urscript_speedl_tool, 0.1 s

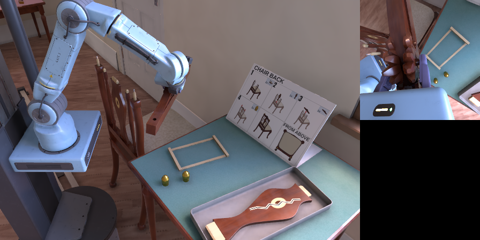R -10 612 955, 7 82 57, 96 11 -28, 47. Base. Camera 1645, 0 62 78, 100 0 0

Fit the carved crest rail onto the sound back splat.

speedl(in_tool([0.103, -0.202, 0.055, 0.41, -0.02, -0.49]), a=5)
rq_move(122)
set_base([0.000, 0.000, 0.00])
